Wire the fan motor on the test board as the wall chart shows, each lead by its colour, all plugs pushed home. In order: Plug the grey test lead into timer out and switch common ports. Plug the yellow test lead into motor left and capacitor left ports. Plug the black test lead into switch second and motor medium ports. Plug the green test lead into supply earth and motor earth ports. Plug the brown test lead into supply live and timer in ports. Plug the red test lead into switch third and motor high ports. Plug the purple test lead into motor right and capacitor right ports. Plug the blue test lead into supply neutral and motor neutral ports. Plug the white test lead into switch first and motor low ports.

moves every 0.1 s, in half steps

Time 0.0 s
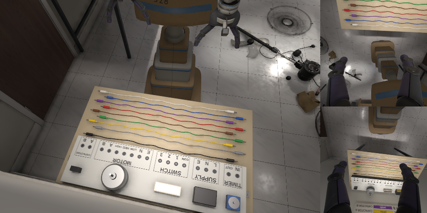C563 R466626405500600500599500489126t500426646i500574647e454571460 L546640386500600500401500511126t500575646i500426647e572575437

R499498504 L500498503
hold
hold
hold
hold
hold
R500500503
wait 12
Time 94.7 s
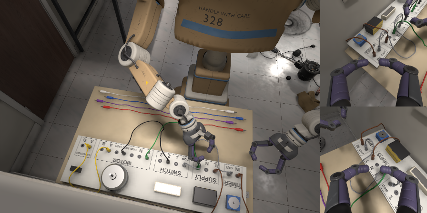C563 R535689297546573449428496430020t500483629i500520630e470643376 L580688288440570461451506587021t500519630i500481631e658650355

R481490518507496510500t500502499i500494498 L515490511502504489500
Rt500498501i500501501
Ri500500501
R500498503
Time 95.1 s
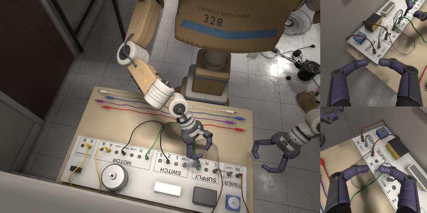C563 R534689297545575451429496429020t500482630i500519630e469641376 L581689288441571462452507588021t500519630i500481631e659648354

hold
B500497500
B499487500
B497474500
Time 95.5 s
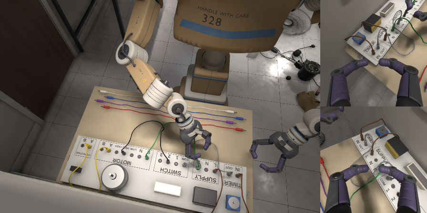C563 R531689298545575451429496429020t500481630i500518631e467641376 L578689289441571463452506588021t500519630i500481631e656648354

B496461500
B495450500
B495444500
B495440500
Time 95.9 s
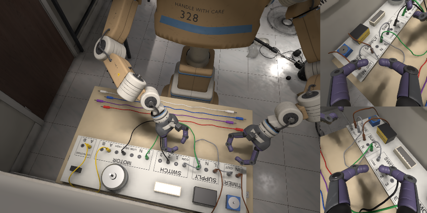C563 R509689305545575451429496429020t500481630i500518631e447641382 L556688296441571462452507588021t500519630i500481631e637648360

B494440499
B494443499
B495452500
B496462500
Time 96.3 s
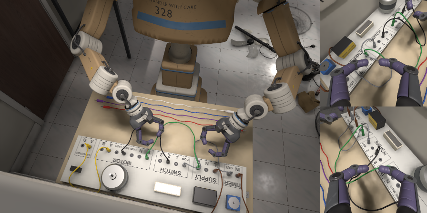C563 R486689312545574451429496429020t500481630i500518631e425641389 L533688303441572462452507588021t500519630i500481631e614648367

B498476500
B499489500
hold
hold
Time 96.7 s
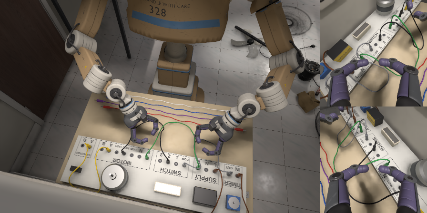C563 R483689313545575451429496429020t500481630i500518631e419641391 L530689303441571462452507588021t500519630i500481631e608648369

hold
hold
hold
hold
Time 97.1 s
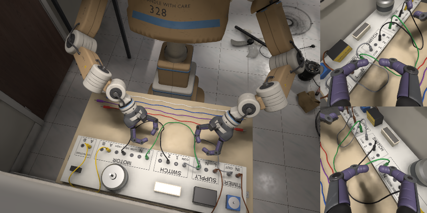C563 R483689313545575451429496429020t500481630i500518631e418641391 L530689304441571462452507588021t500519630i500481631e608648369

hold
R466500534512494517500 L530500520503508479500
R432504565523488535500 L559504536508516459500e505448472
R417504575526486540500 L572506543511520450500e506428464
